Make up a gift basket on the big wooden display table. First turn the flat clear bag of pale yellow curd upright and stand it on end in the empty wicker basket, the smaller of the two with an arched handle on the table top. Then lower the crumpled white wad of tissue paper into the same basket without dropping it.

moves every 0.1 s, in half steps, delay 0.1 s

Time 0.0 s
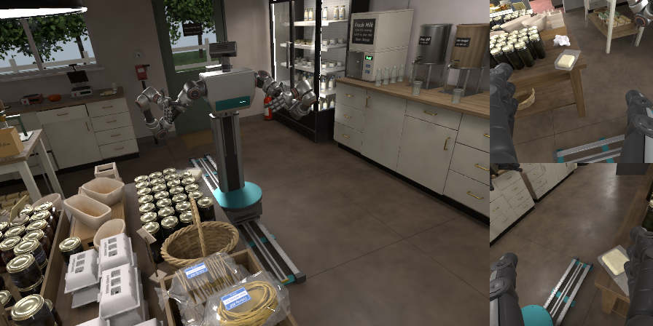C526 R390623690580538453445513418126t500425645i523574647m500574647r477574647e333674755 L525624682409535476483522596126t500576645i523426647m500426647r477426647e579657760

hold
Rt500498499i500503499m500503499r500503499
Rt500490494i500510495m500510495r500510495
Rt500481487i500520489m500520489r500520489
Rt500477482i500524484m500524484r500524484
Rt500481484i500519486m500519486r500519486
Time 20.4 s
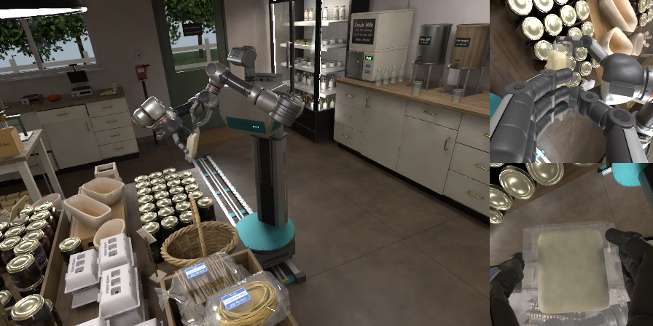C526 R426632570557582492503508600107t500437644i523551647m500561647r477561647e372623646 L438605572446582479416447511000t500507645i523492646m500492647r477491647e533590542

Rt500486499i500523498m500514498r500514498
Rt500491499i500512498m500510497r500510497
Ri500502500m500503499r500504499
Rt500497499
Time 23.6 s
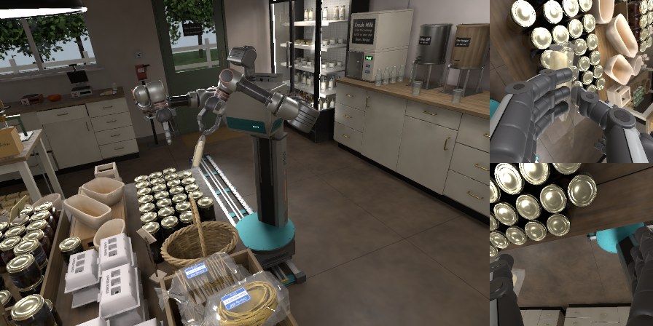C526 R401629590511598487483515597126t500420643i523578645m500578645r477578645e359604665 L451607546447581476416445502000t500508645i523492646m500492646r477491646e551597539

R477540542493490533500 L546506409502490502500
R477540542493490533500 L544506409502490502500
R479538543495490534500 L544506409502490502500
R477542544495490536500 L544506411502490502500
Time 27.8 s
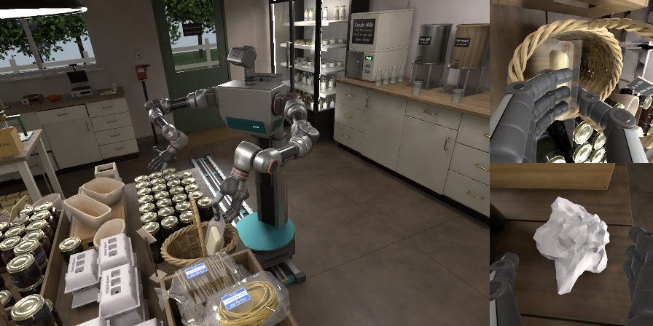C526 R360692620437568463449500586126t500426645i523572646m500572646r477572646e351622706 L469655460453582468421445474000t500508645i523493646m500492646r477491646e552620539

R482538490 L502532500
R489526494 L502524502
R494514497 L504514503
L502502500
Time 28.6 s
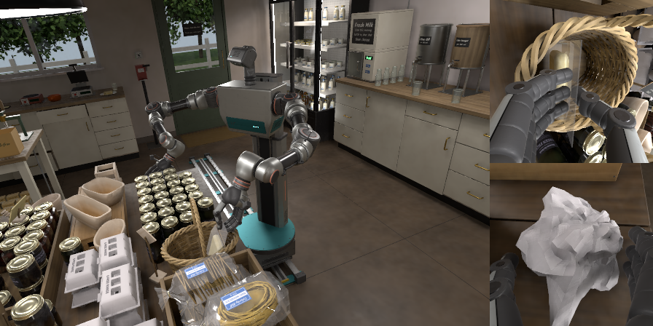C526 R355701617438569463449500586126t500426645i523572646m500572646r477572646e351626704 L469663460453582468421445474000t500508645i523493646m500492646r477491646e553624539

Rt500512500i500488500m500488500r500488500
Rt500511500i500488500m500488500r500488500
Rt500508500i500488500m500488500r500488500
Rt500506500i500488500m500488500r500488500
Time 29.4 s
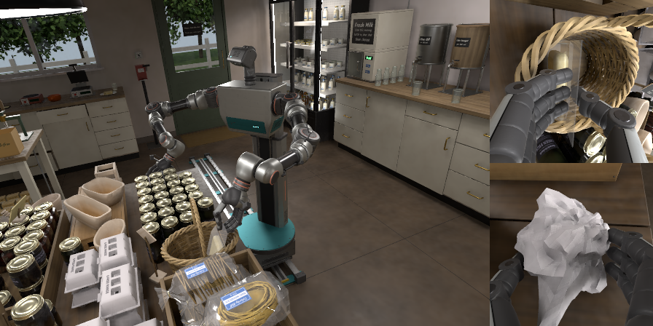C526 R355701617437569463449500586090t500441645i523546647m500549646r477548647e351626704 L469664460453582468421445474000t500508645i523493646m500492646r477491646e553625539

Rt500498500i500488500m500488500r500488500
Ri500488500m500488500r500488500
Ri500488500m500488500r500488500 L500502502
Ri500488500m500488500r500488500 L500504502
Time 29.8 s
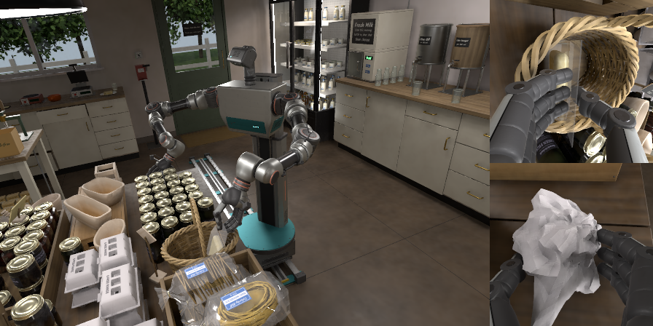C526 R355701617437569463449500586082t500438644i523535647m500537647r477538647e351626704 L469664460453582468421445474000t500508645i523493646m500492646r477491646e553625539

Ri500494500m500488500r500488500 L502502500
Ri500493499m500494500r500493499
Rm500494499r500493499
Rt500515502i500496499m500497499r500496499
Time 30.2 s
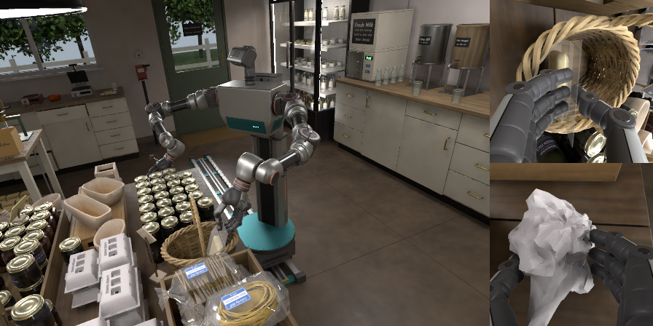C526 R355701617437569463449500586075t500436644i523527647m500528648r477530648e351626704 L469664460453582468421445474000t500508645i523493646m500492646r477491646e553625539

Rt500519501i500495498m500495498r500494498
Rt500522501i500493498m500494498r500492498 L500502500
Rt500519500m500493498 L500504500
Ri500493498r500492498 L500506500
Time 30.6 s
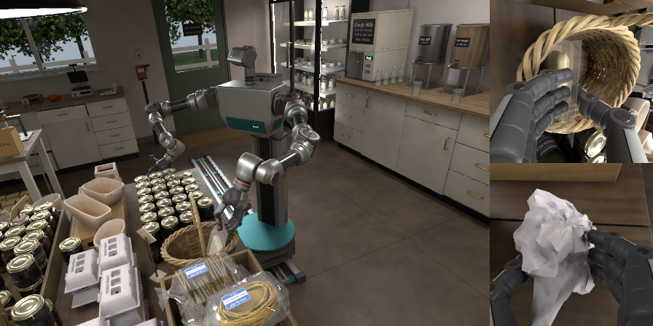C526 R355701617437569463449500586063t500446645i523526647m500526646r477529647e351626704 L469664460453582468421445474000t500508645i523493646m500492646r477491646e553625539

Rt500514500i500492498m500494499r500491498
Rm500493499
Ri500492499
Rt500512500
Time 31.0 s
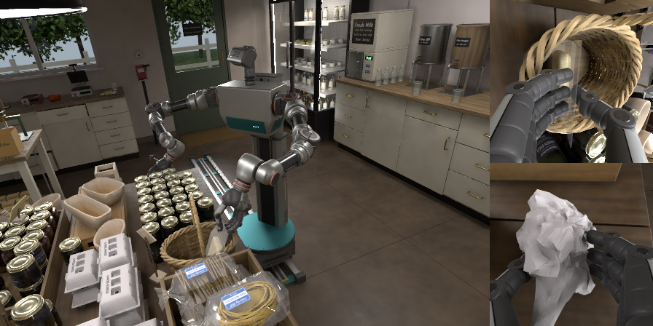C526 R355701617437569463449500586057t500450645i523525646m500524646r477527647e351626704 L469665460453582468421445474000t500508645i523493646m500492646r477491646e553626539

Rm500494499r500492498
Ri500492498
Rt500512500r500492498 L498496500
L500490500
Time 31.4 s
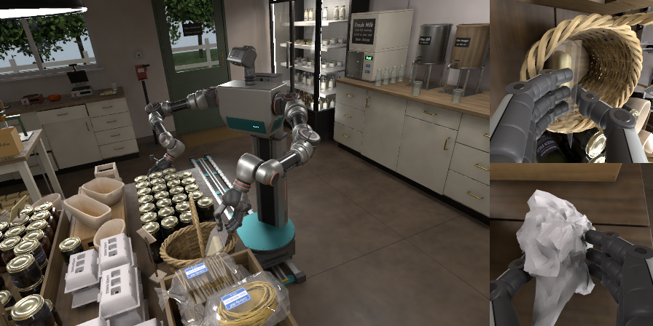C526 R355701617437569463449500586055t500451645i523524647m500523646r477526647e351626704 L469665460453582468421445474000t500508645i523493646m500492646r477491646e553626539

L500490500
hold
L500496500
hold
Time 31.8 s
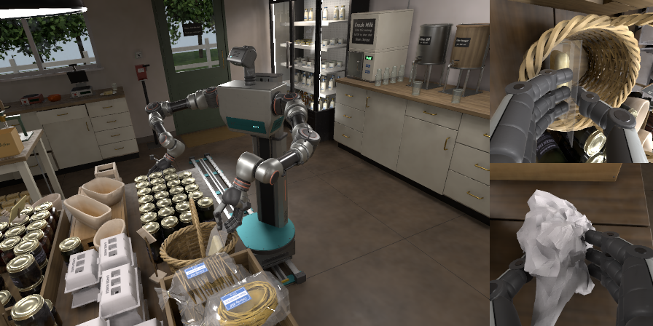C526 R355701617437569463449500586054t500451645i523523647m500523646r477526647e351626704 L469664460453582468421445474000t500508645i523493646m500492646r477491646e553625539

Lt500491496i500506497m500505498r500506498
Lt500496498i500503499m500502499r500502499
Lt500501500i500499500m500499500r500499500
Lt500501500m500499500r500499500
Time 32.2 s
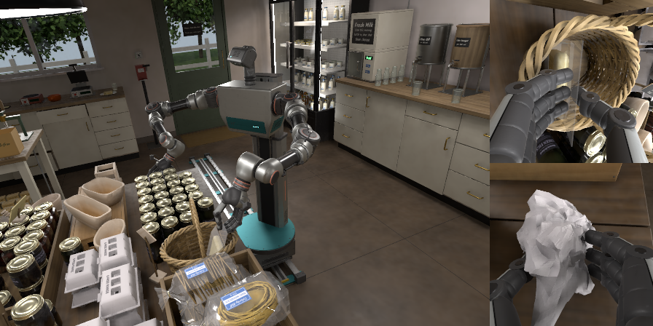C526 R355701617437569463449500586054t500451645i523523647m500523646r477525647e351626704 L469664460453582468421445474000t500509645i523493646m500491646r477490647e553625539

Lt500501500i500498500m500498500r500499500
Lt500502500i500497500m500498500r500498500
Lt500505500i500495500m500495500r500496500
Lt500512499i500490500m500490500r500490500
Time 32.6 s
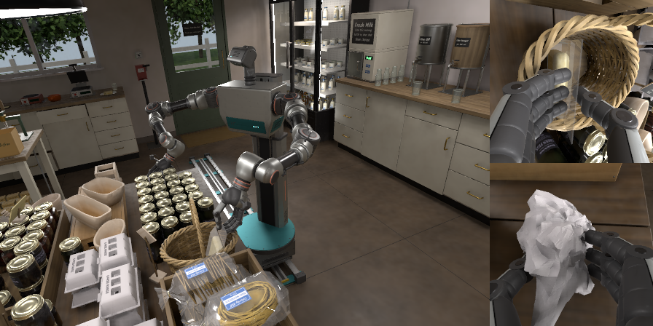C526 R355701617437569463449500586054t500451645i523523647m500523646r477525647e351626704 L469664460453582468421445474004t500511645i523490646m500489646r477488647e553625539

Lt500512499i500489500m500489500r500490500
hold
Lt500505500m500496500
hold
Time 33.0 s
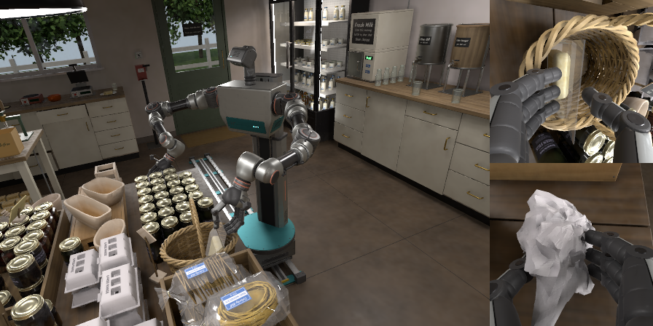C526 R355701617437569463449500586054t500452645i523523647m500523646r477525647e351626704 L469664460453582468421445474026t500522645i523479646m500479646r477479647e553625539

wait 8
Rm500495499
L504492503
L511482508
L518470512
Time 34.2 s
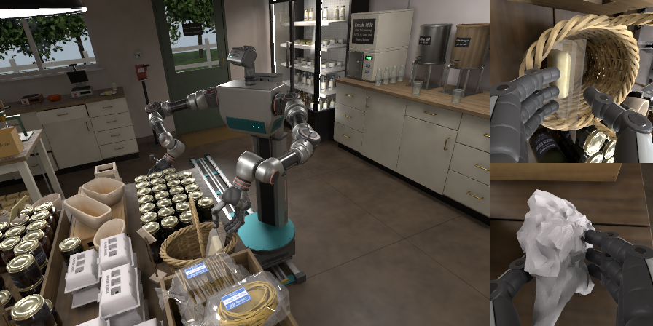C526 R355701617437569463449500586054t500452645i523523647m500523646r477525647e351626704 L470663460453582468421445474028t500524645i523478646m500478646r477478647e553625539

L522462514
L524460515
Rr500493499 L522460514
L518466514
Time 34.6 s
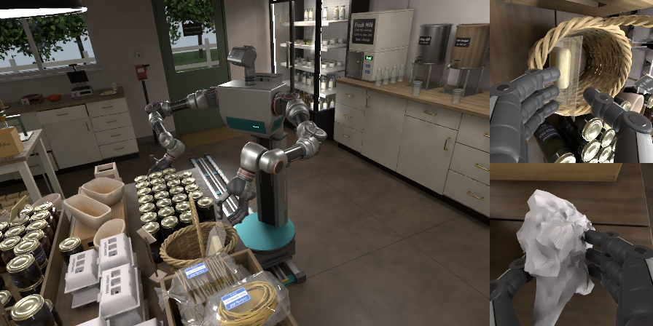C526 R355701617437569463449500586054t500452645i523523647m500523646r477525647e351626704 L474655463453582467421445474028t500524645i523478646m500478646r477478647e560622539

Rm500495499 L514474511
Rr500493498 L509484506
hold
hold
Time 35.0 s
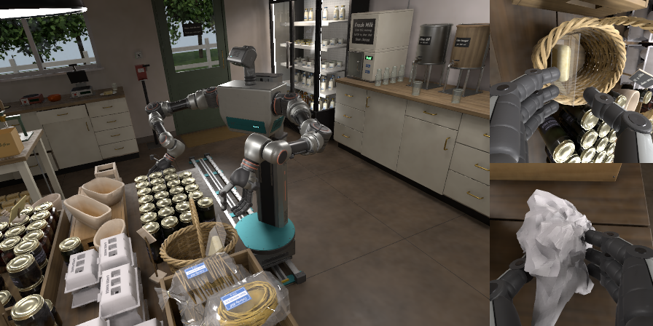C526 R355701617437569463449500586054t500452645i523523647m500523646r477525647e351626704 L477649466453582468421445474028t500524645i523478646m500478646r477478647e564620539

Rm500495499
hold
hold
Rt500511500 L500502500
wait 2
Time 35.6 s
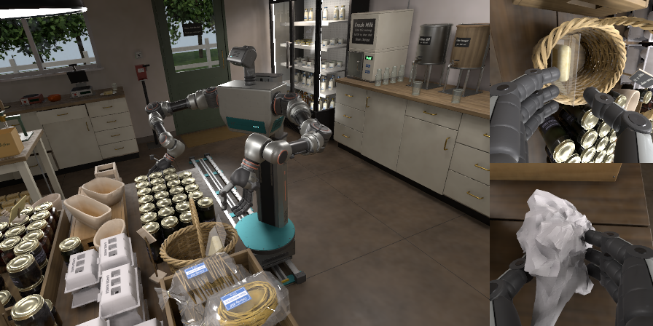C526 R355701617437569463449500586053t500452645i523523647m500522647r477524647e351626704 L477649466453582468421445474028t500524645i523478646m500478646r477478647e564620539

hold
R504486501 L510494500
R506472503 L524486503
R509460506 L546474507
R513450507e497474506 L565464511
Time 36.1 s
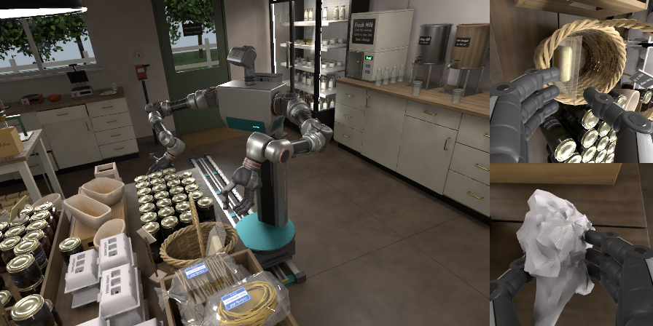C526 R355698617437569463449500586053t500452645i523523647m500522647r477524647e351625705 L480648466453582468421445474028t500524645i523478646m500478646r477478647e566619540

R513444507 L579458513
R511444506 L583454512
R511446508 L585452513
R509446508 L585452513
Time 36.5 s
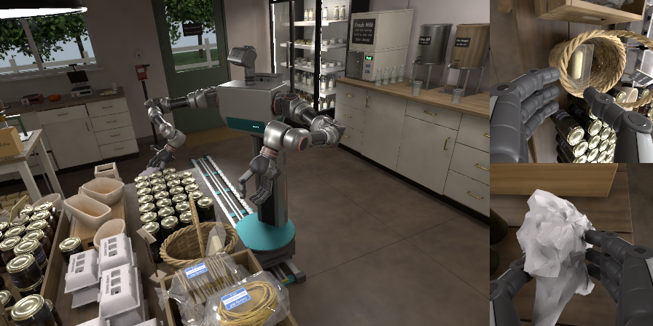C526 R358686619438569463449500586053t500452645i523523647m500522647r477524647e350620707 L496639468453582467421445474028t500524645i523478646m500478646r477478647e580616543

R504446509 L579456511
R498444512500502498500 L569460512
R484440519501504494500 L549472508
R468434528502506492500 L530484504
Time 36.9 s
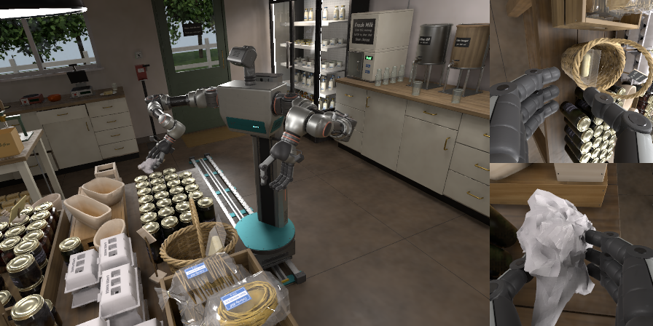C526 R359673621438569463449500586053t500452645i523523647m500522647r477524647e350615711 L514629471453582468421445474028t500524645i523478646m500478646r477478647e592613547

R450432535500508488500 L512492502
R439432541501510484500 L502498500
R432432544501510484500
R430434545501512484500
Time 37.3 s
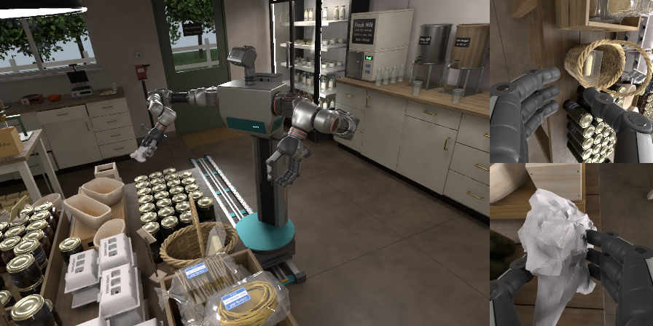C526 R349658629443575467455504589053t500452645i523523647m500522647r477524647e352609725 L518627472453582468421445474028t500524645i523478646m500478646r477478647e594612549

R430438547502514480500
R427444549500514478500
R423450550501514476500
R419454551503516476500
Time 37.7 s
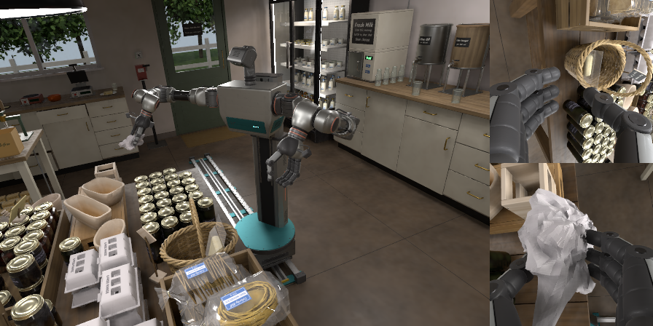C526 R334645640452583473465510593053t500452645i523523647m500522647r477524647e356607738 L518627472453582468421445474028t500524645i523478646m500478646r477478647e594612548

R417460551503518474500
R419464551501518472500
R418468553501520472500e498488489
R418470553503520472500e492480476
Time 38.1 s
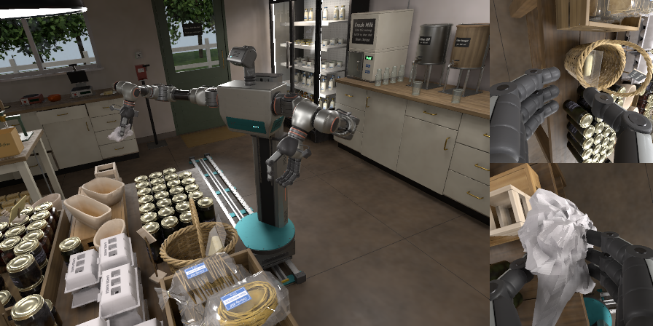C526 R316635652468592479479515597053t500452645i523523647m500522647r477524647e357606740 L518627472453582468421445474028t500524645i523478646m500478646r477478647e594612548

R421470550503518474500e490486469
R430474545503516476500e487486461
R451484533503512482500
R470490519502508490500
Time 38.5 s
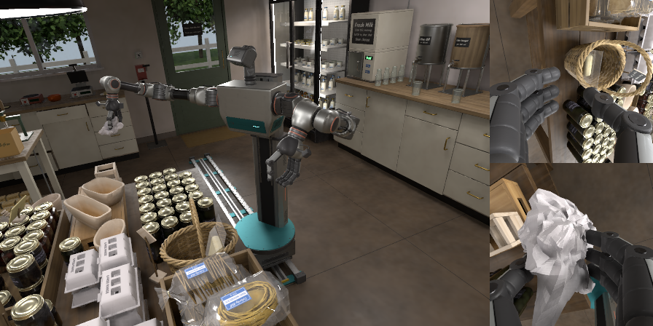C526 R299629663487598484496516599053t500452645i523523647m500522647r477524647e355603733 L518627472453582468421445474028t500524645i523478646m500478646r477478647e594612549

R486496508
hold
R500500500502502502500
hold
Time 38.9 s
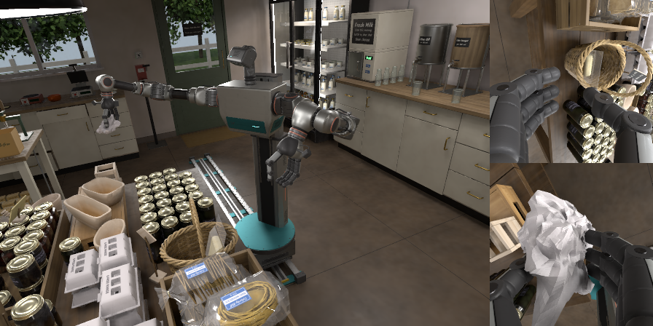C526 R295628666491598485500515599053t500452645i523523647m500522647r477524647e354602730 L518627472453582468421445474028t500524645i523478646m500478646r477478647e594612549

hold
hold
B501500505
B501502513
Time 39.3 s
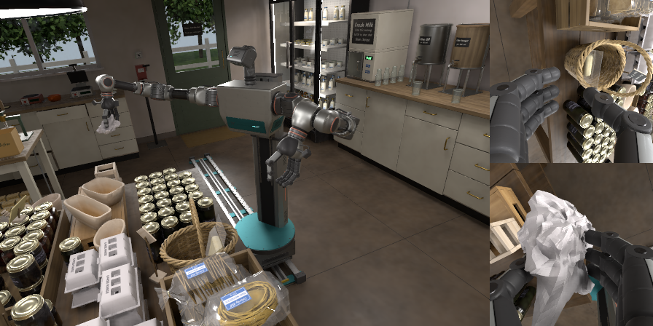C526 R295628665490598485501515599053t500452645i523523647m500522647r477524647e354602730 L518627472453582468421445474028t500524645i523478646m500478646r477478647e594612549

B502504523
B504505531
B504506540
B506507548
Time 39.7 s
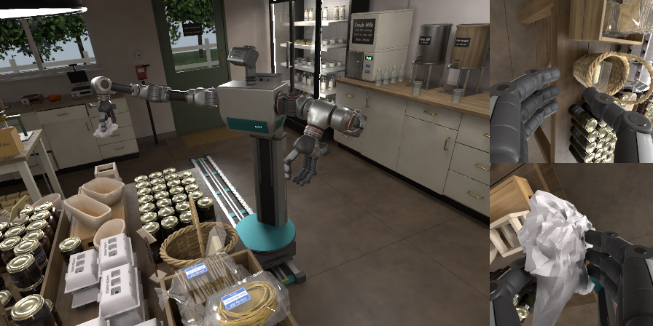C526 R298628647491598484493515599053t500452645i523523647m500522647r477524647e352602718 L536627471456582464423445468028t500524645i523478646m500478646r477478647e604612553

B507509555
B508510560
B510510566
B511510571
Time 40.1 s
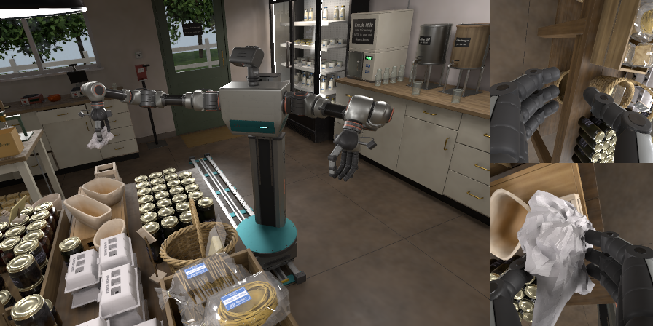C526 R309628605494598483475515596053t500452645i523523647m500522647r477524647e349602687 L574627475463582457430445455028t500524645i523478646m500478646r477478647e625612566

B512510575
B513510577
B514510578
B515509579
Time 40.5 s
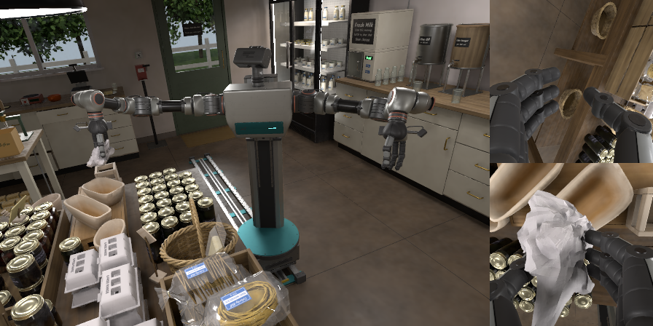C526 R334628553499598482454515587053t500452645i523523647m500522647r477524647e354602644 L622627489474582449443445440028t500524645i523478646m500478646r477478647e650612589

B515507578
B515507576
B515506573
B514504569
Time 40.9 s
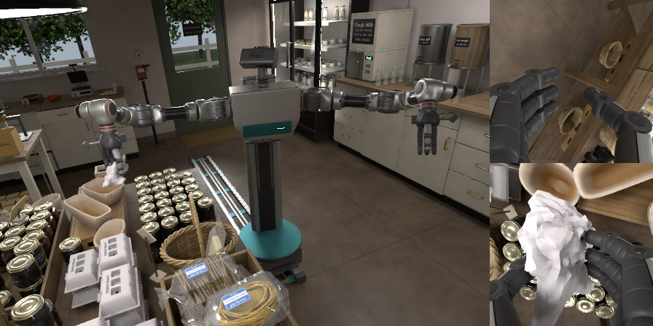C526 R370628507503598483434515574053t500452645i523523647m500522647r477524647e368601599 L666627513487582445459445428028t500524645i523478646m500478646r477478647e669612618

B512503564
B511502559
B510501552
B509501545
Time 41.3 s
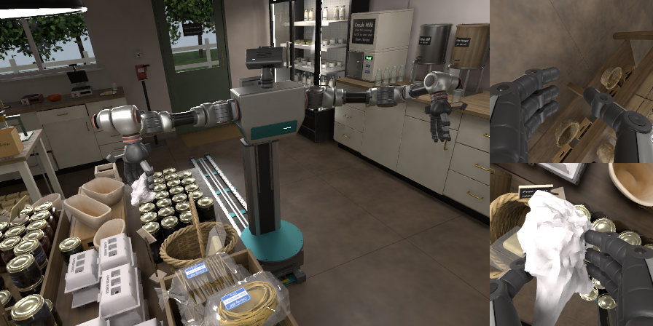C526 R405628476506598483421515559053t500452645i523523647m500522647r477524647e386601565 L694627540498582443474445421028t500524645i523478646m500478646r477478647e677612645

B507500536
B506500528
B504500519
B502500510
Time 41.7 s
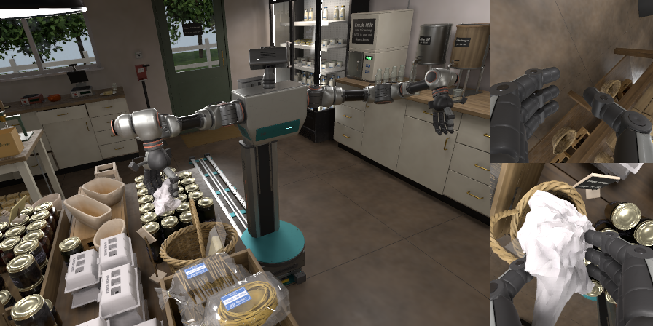C526 R426628463508598484415515551053t500452645i523523647m500522647r477524647e399601547 L706627556504582443482445419028t500524645i523478646m500478646r477478647e679612660

hold
hold
hold
hold
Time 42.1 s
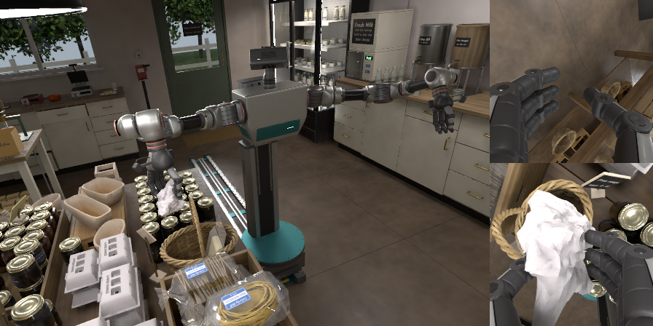C526 R428628462508598484415515550053t500452645i523523647m500522647r477524647e401602545 L707627558504582443483445418028t500524645i523478646m500478646r477478647e679612663

hold
hold
hold
hold
R503510496502500498500
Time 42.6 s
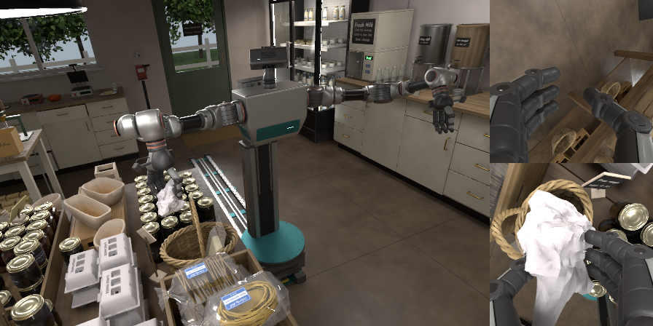C526 R428628462508598484415515550053t500452645i523523647m500522647r477524647e401602545 L707627558504582443483445418028t500524645i523478646m500478646r477478647e679612663

R505524493505502495500
R511546486510502492500
R516564481513504488500
R519572477513504484500
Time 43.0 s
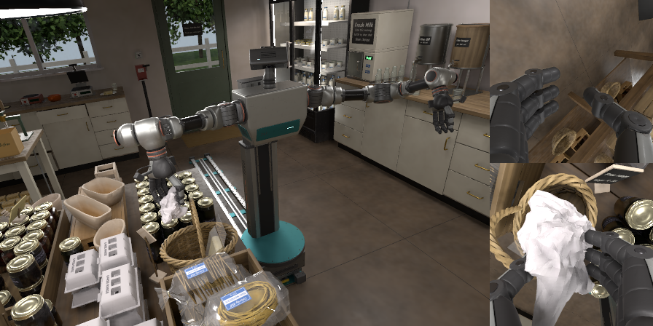C526 R430635460512599490416516552053t500452645i523523647m500522647r477524647e403603543 L707627558504582443483445418028t500524645i523478646m500478646r477478647e679612663

R519574477513504484500
R516572479513504486500
R518570481510504490500
R515566485505502495500
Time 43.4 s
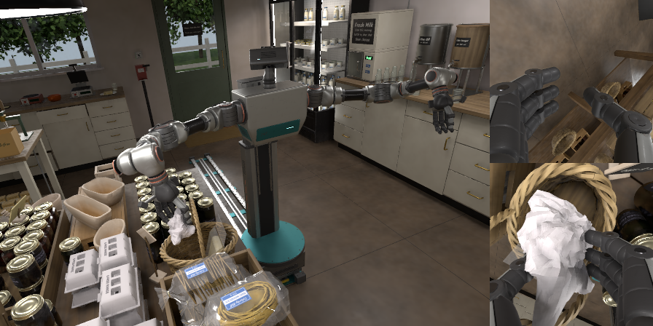C526 R434652455523597499420519556053t500452645i523523647m500522647r477524647e409608537 L707627558504582443483445418028t500524645i523478646m500478646r477478647e679612663

R513562486503500496500
R515560487
R517558487
R516554489
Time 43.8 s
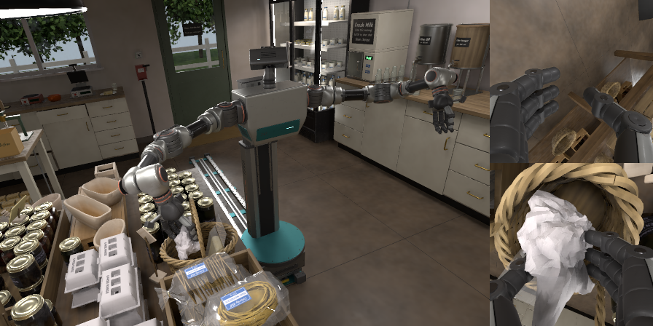C526 R438666452525597502420520557053t500452645i523523647m500522647r477524647e414613534 L707627558504582443483445418028t500524645i523478646m500478646r477478647e679612663

R516550491
R516544493
R513540496
R511538498
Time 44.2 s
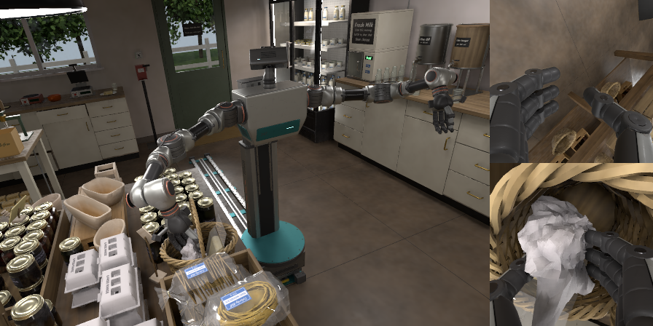C526 R442676450525597502420520557053t500452645i523523647m500522647r477524647e417618532 L707627558504582443483445418028t500524645i523478646m500478646r477478647e679612663

R511538496r500493499
R511534498
R509526498t500511500
R504516499i500492498r500493498
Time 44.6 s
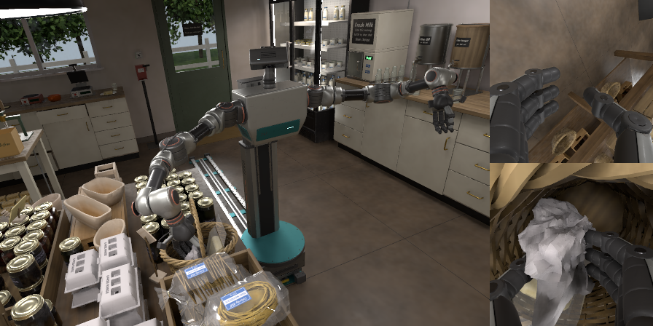C526 R444684450525597501420520557053t500452645i523523647m500522647r477524647e419621531 L707627558504582443483445418028t500524645i523478646m500478646r477478647e679612663

Rm500495499
hold
hold
Rt500508501i500497500m500499500r500498500
Rt500495503i500517504m500518504r500517504
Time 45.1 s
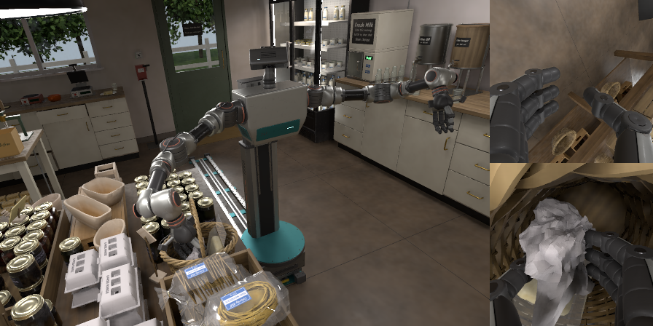C526 R444685450525597501420520557052t500452645i523523647m500522647r477524647e419622531 L707627558504582443483445418028t500524645i523478646m500478646r477478647e679612663

Rt500480502i500537502m500540502r500538502
Rt500481500i500540498m500541498r500540497
R500500498t500484498i500533494m500534494r500532494
Rt500488497i500516496m500517495r500521494
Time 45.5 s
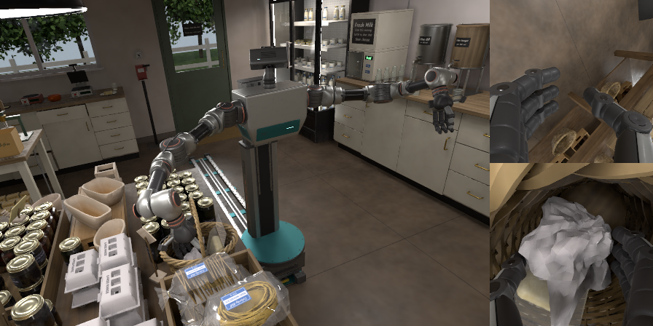C526 R444685450525597501420520557111t500434647i523561649m500562649r477563649e419622531 L707627558504582443483445418028t500524645i523478646m500478646r477478647e679612663

R500500500t500494498i500505498m500505498r500506498
Rt500497499m500498500r500502499
Rt500497499
Rt500499500
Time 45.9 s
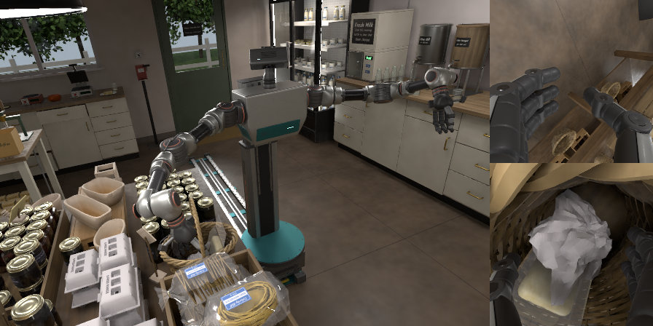C526 R444685450525597501420520557126t500428645i523571646m500571646r477570647e419622531 L707627558504582443483445418028t500524645i523478646m500478646r477478647e679612663

Ri500500501
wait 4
Rt500501500r500504499
hold
R500500500
R500500500r500504498
Rt500499500
R500500500
hold
hold
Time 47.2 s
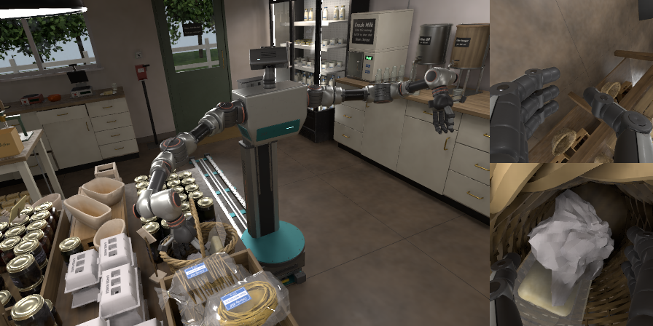C526 R444685449525597501420520557125t500428645i523571647m500571646r477570646e419622531 L707627558504582443483445418028t500524645i523478646m500478646r477478647e679612663

hold
R500500498
Rt500499499
hold
R500500500500502502500
R500500500t500498499
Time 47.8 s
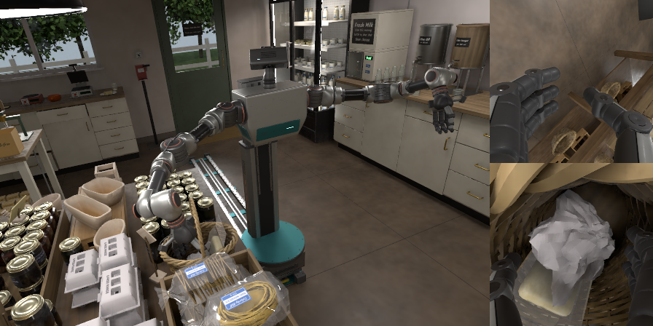C526 R444685449525597501420520557124t500429645i523571647m500571646r477571646e420622531 L707627558504582443483445418028t500524645i523478646m500478646r477478647e679612663

hold
Rr500502499
R502500498t500497499
Rr500502500
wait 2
Rt500496499r500501500
hold
Rt500495499
Rr500500499
Rt500495498
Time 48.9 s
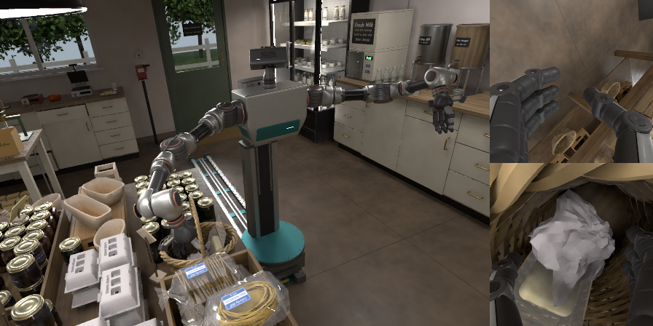C526 R444685449525597501421520557124t500429646i523571647m500571646r477572647e420622531 L707627558504582443483445418028t500524645i523478646m500478646r477478647e679612663

Rt500495498
R502500498
Rr500502500
hold
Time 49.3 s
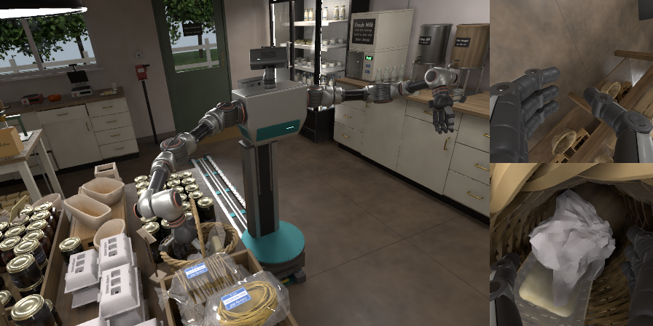C526 R445685449525597501421520557126t500427645i523571647m500571646r477569646e420622530 L707627558504582443483445418028t500524645i523478646m500478646r477478647e679612663

hold
Rr500503499
hold
Rt500498499r500504499
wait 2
Rt500503500i500498500m500498501r500501499
Rt500505502i500499500m500496501r500499500
Rt500509503i500497501m500494502r500497501
